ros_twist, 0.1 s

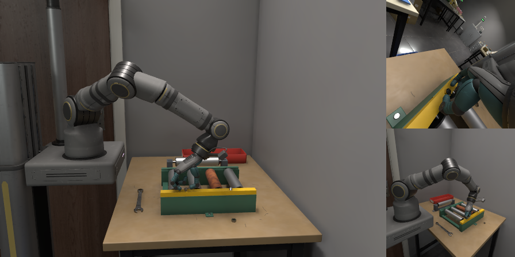R 405 -188 76, 0 0 -100, -98 -20 0, 14, tips 14 20 91, 14 58 92, 5 37 62. Base. Camera 342 -1092 465, 9 97 -21, 100 -9 1

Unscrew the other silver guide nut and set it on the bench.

twist: {linear: {x: 0.008, y: 0.002, z: -0.002}, angular: {x: 0.05, y: 0.01, z: -1.92}}
gripper: {position: 0.015}
thumb: {thumb_x: 0.000, thumb_y: 0.000, thumb_z: 0.000}
index: {index_x: 0.000, index_y: 0.000, index_z: 0.000}
middle: {middle_x: 0.000, middle_y: 0.000, middle_z: 0.000}
cmd_vel: {linear: {x: 0.000, y: 0.000}, angular: {z: 0.00}}
